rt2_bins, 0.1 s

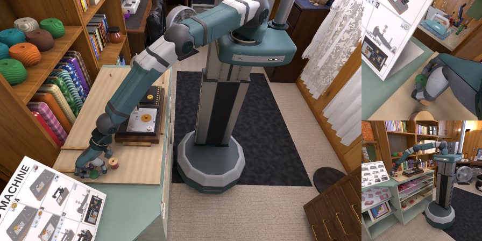R 547 -583 887, 27 13 -95, 23 -97 -7, 17, tips 18 23 106, 17 67 108, 6 43 68. Base. Camera 883 -262 1606, -66 0 -75, -2 100 2

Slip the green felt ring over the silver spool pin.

0 128 128 130 128 128 128 250 128 128 128 128 128 128 128 128 128 128 128 128
